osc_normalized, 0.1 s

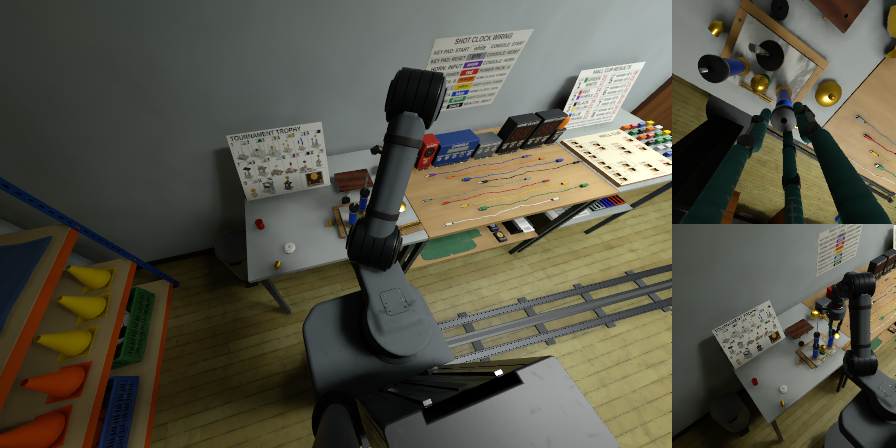R 503 -210 957, 0 0 -100, 96 -30 0, 41. Base. Head -17 56. Camera 8 148 1614, 53 -16 -83, -29 -96 0

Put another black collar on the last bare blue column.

[0.000, 0.000, -0.024, 0.000, 0.000, 0.000, 0.43, 0.000, 0.000, 0.000, 0.000, 0.000]
